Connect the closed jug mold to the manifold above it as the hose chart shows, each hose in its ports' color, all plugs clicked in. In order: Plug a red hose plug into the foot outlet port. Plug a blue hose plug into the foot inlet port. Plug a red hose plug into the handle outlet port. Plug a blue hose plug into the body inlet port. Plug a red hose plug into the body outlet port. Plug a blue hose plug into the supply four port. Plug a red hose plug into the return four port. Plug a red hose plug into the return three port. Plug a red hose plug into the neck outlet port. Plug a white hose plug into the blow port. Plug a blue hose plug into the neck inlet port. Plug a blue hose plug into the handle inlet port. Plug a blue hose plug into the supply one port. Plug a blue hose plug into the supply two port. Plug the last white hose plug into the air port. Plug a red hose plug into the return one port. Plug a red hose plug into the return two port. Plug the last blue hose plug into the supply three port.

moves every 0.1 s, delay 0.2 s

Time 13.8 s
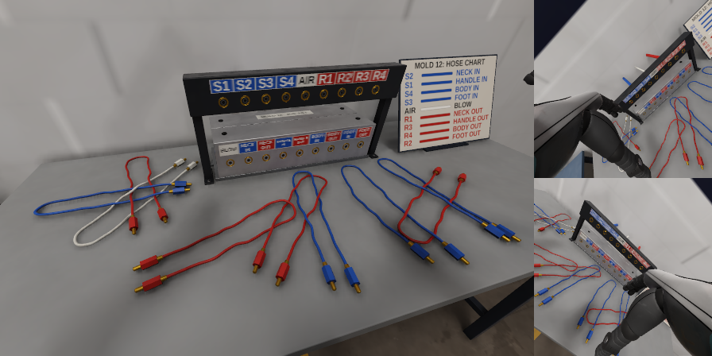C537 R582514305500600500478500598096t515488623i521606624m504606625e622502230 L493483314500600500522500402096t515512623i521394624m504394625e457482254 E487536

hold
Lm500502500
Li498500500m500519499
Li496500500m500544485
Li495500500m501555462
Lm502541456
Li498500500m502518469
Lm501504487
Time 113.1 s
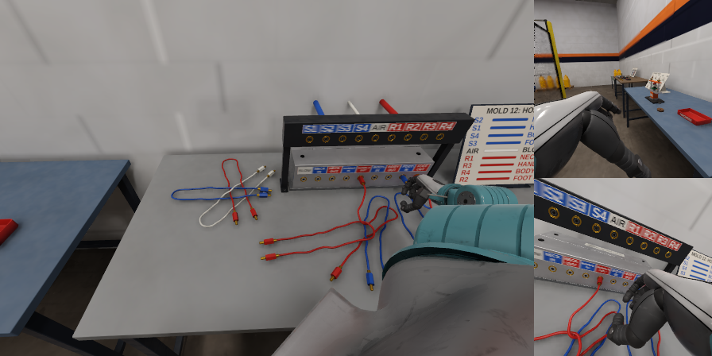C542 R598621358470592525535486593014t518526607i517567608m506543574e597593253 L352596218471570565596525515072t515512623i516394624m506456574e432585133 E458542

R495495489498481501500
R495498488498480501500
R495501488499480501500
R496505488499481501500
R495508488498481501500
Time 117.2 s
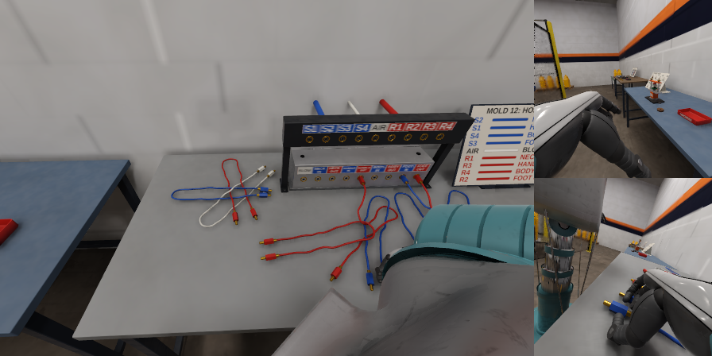C542 R582657313471586458404475514014t519527607i517567608m506543574e601591274 L352596218471570565596525515072t515512623i516394624m506456574e432585133 E458542

R499503500498500489500
R499502500499500492500
Rt498499500
hold
Rt498498500
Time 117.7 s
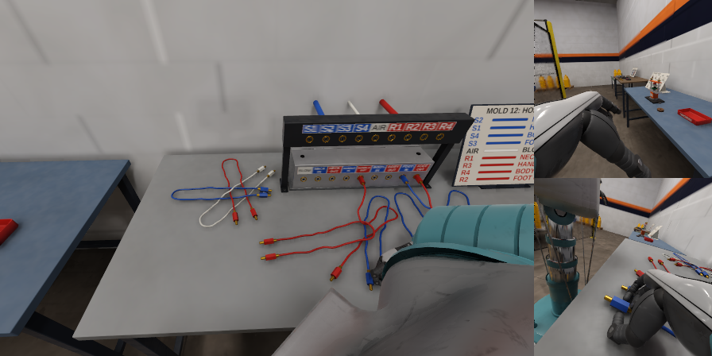C542 R582658313486589456401492515013t518527606i517567608m506543574e602589272 L352596218471570565596525515072t515512623i516394624m506456574e432585133 E458542

hold
Rt499502501i500497500
Rt500504501i500495500
Ri501495500
Rt500503500i500500499
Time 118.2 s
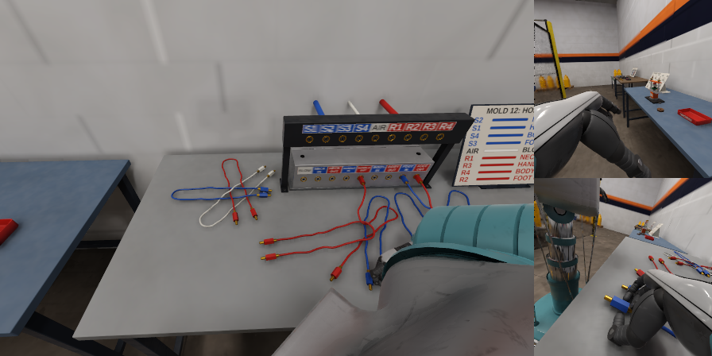C542 R582658313486589456401492515012t517527606i517566608m506543574e602589272 L352596218471570565596525515072t515512623i516394624m506456574e432585133 E458542

Rt500502500
Rt500502500
Rt500503500i500501500
Rt500503500
Rt500501500
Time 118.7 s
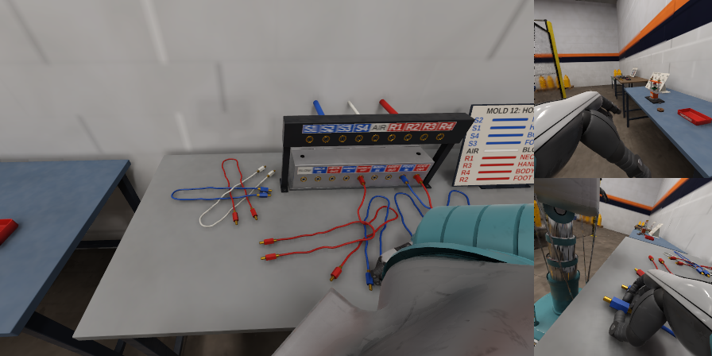C542 R582658313486589456401491515007t518532606i518565607m506543574e602589272 L352596218471570565596525515072t515512623i516394624m506456574e432585133 E458542

Rt501507496i502491496m500500499
Rt502516491i503483491m500500497
Rt503522486i504478487
Rt502518490i503484491m500500497
Rt502515493i503486494m500500497
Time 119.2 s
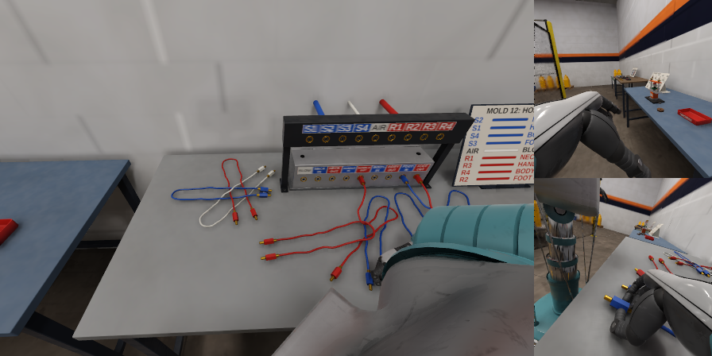C542 R582658313486589456401491515003t518535605i518562606m506543572e602589272 L352596218471570565596525515072t515512623i516394624m506456574e432585133 E458542

Rt501510495i501489495m500500497
Rt501508496i498490495m500500497
Rt501509495i499489494m500500497
Rt502512494i501487493m500500497
Rt502513493i503486493m500500497
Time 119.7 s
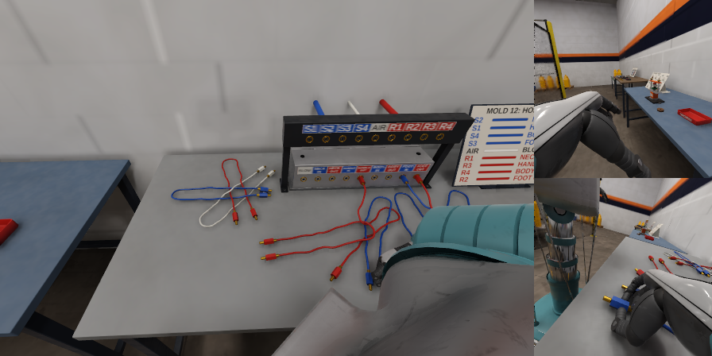C542 R582658313486589456401491515002t518535605i518562607m506544567e602589272 L352596218471570565596525515072t515512623i516394624m506456574e432585133 E458542

R500500500t502517491i503483490
R500498500t503519489i504481488m500501498
R500492500t502516491i501483490m500501498
R500484500t502512494i499486493m500501498
R500475499t502508496i500490495m500501498
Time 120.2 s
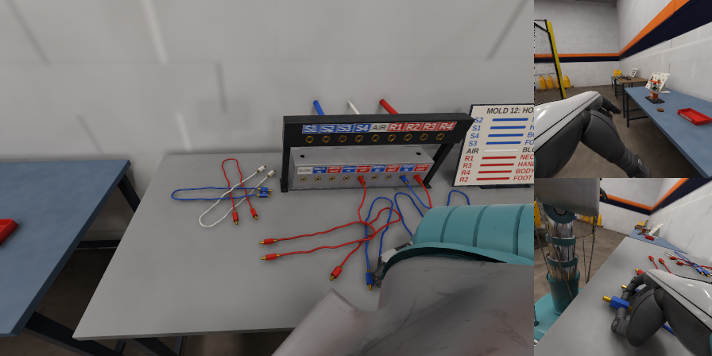C542 R582657313486589456401492515002t518536605i520562607m506544564e603589271 L352596217471570565596525515072t515512623i516394624m506456574e432585133 E458542

R500466499m500501499
R500458500
R500453500499501500500t501512494i502487493m500500501
R501453500499502500500t501515492i502485491e512481491
R501458502500504500500t502517490i503483489
